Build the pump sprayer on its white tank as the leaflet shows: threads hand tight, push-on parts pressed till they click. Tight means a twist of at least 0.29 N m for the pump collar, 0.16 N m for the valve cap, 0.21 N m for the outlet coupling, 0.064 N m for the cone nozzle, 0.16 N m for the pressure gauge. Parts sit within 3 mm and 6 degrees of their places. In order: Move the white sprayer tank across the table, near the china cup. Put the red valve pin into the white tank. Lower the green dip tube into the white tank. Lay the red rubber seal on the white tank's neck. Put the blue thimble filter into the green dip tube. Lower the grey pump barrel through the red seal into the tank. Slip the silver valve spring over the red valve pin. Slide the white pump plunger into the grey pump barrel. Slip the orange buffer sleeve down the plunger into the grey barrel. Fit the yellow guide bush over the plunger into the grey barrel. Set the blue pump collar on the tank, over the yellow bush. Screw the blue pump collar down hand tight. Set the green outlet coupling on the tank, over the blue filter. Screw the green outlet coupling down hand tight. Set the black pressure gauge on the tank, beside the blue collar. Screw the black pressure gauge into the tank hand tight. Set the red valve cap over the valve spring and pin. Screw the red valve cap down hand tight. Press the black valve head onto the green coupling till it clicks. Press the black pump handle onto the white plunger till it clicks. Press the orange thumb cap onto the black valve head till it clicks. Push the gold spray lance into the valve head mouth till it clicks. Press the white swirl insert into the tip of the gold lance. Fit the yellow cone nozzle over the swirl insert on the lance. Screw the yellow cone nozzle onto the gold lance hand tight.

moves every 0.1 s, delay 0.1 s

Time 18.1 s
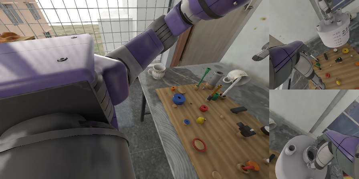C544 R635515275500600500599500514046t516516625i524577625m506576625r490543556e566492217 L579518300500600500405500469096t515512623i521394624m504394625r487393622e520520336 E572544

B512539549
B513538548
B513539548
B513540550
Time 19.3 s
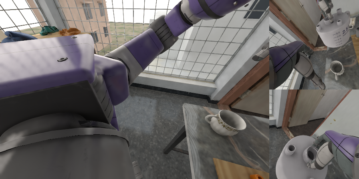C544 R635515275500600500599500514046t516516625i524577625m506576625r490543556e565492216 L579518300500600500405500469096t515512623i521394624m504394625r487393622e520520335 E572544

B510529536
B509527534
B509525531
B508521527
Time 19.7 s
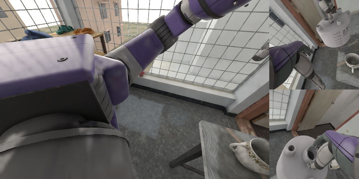C544 R635515275500600500599500514046t516516625i524577625m506576625r490543556e566492216 L579518300500600500405500469096t515512623i521394624m504394625r487393622e520520335 E572544

B507519523
B506517521
B505514517
B503510514
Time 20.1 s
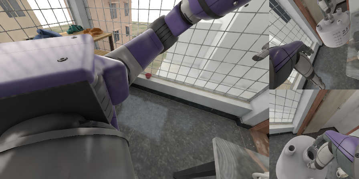C544 R635515275500600500599500514045t516516625i524577625m506576625r490543556e566492217 L579518300500600500405500469096t515512623i521394624m504394625r487393622e519520336 E572544

B502508510
B502505506
hold
hold
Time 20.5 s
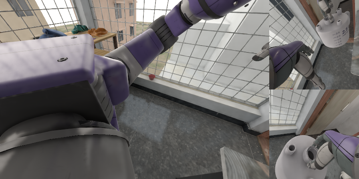C544 R635515275500600500599500514046t516516625i524577625m506576625r490543556e566492216 L579518300500600500405500469096t515512623i521394624m504394625r487393622e520520335 E572544

hold
hold
hold
hold
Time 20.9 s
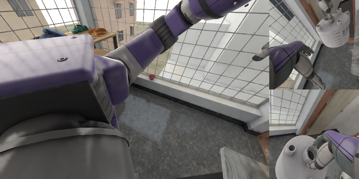C544 R635515275500600500599500514046t516516625i524577625m506576625r490543556e566492216 L579518300500600500405500469096t515512623i521394624m504394625r487393622e520520336 E572544

Rt502522495i498490499m500489497
hold
hold
E496499
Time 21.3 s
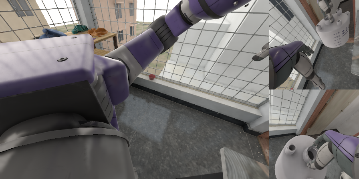C544 R635515275500600500599500514045t516516624i524578625m506576625r490543556e566492216 L579518300500600500405500469096t515512623i521394624m504394625r487393622e520520336 E572544

E481498
E459495
E431492
E405489
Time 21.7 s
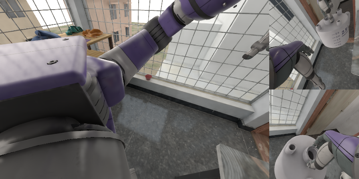C543 R630515289500600500597500524045t516516624i524578626m506576625r490543556e567492223 L571518308500600500409500459096t515512623i521394624m504394625r487393622e508520337 E566543

E380487
E361485
E345483
E334481
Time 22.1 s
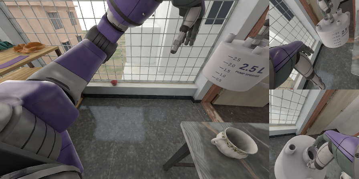C540 R581516345500600500572500570045t516516624i524578626m506576625r490543556e560494257 L521520333500600500442500419096t515512623i521394624m504394625r487393622e452521326 E536540

E329481
E331481
E337482
E349483
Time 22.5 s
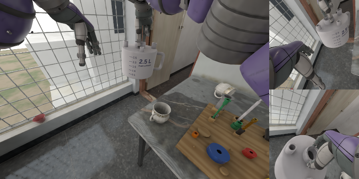C536 R492518370500600500515500599045t516516624i524578626m506576625r490543556e529495287 L452521324500600500503500400096t515512623i521394624m504394625r487393622e401523277 E499536

E366485
Rt500521496 E389487
E414490
E444494
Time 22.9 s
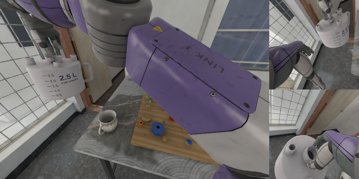C532 R410520339500600500455500589045t516516624i524578626m506576625r490543556e488497292 L404523278500600500560500420096t515512623i521394624m504394625r487393622e390525210 E463532

hold
hold
hold
hold
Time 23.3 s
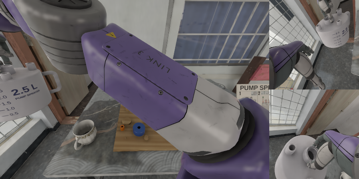C531 R390520320500600500439500579046t516516624i524578626m506576625r490543556e475498289 L396524259500600500574500433096t515512623i521394624m504394625r487393622e395525190 E452531

hold
hold
hold
R504500504500502500500
